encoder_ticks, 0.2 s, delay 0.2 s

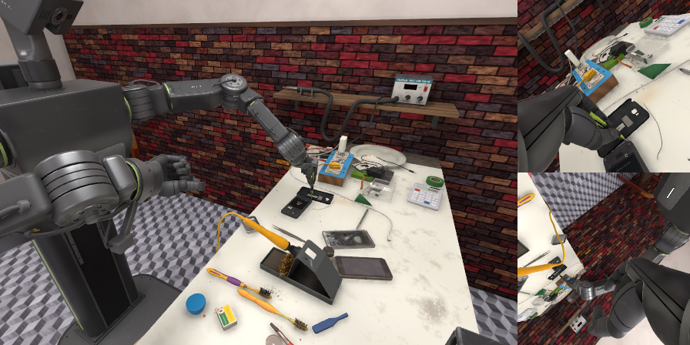R joints 82 50 -74 112 130 -42 -139, 485 -6 317, 60 76 -24, -79 54 -29, 16, tips 14 20 91, 14 59 92, 5 37 62, -8 34 56, -18 33 50. L joints 97 57 -123 84 54 -73 124, 567 476 83, 16 4 -99, -16 -99 -7, 0, tips 16 -29 104, 14 -46 106, 5 -38 53, -8 -34 48, -17 -32 45. Torso joints 660. Camera 762 -319 558, -40 78 -48, 89 46 0
2978,2612,1202,3321,3523,1568,463,16,14,20,91,14,59,92,5,37,62,-8,34,56,-18,33,50,3153,2699,647,3003,2658,1214,3462,0,16,-29,104,14,-46,106,5,-38,53,-8,-34,48,-17,-32,45,660

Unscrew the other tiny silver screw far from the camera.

2977,2611,1203,3319,3523,1567,461,15,14,19,91,15,59,92,5,36,62,-8,34,55,-18,33,50,3181,2864,628,3035,2707,1673,2820,0,16,-49,96,18,-25,96,5,-38,53,-8,-34,48,-17,-32,45,660
